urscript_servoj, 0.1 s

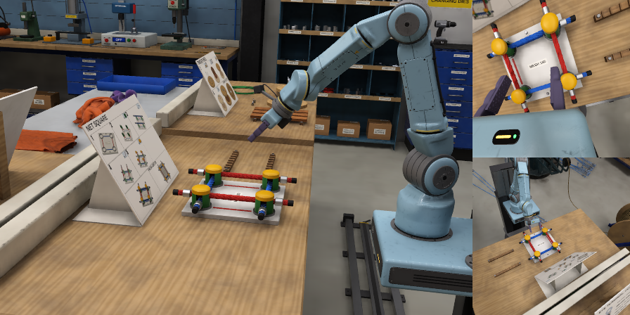R joints -25 12 -39 124 51 13 124, 540 -82 204, 63 -10 -77, -16 -99 -1, 70. Torso joints 522. Camera 388 1426 616, 14 -94 -31, -99 -16 4
servoj([-0.4309, 0.2039, -0.6850, 2.1715, 0.8929, 0.2196, 2.1711])
rq_move(7)
set_torso([0.522])

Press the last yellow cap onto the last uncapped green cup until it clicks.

servoj([-0.5461, 0.1568, -0.7764, 2.2247, 0.8048, 0.1924, 2.2739])
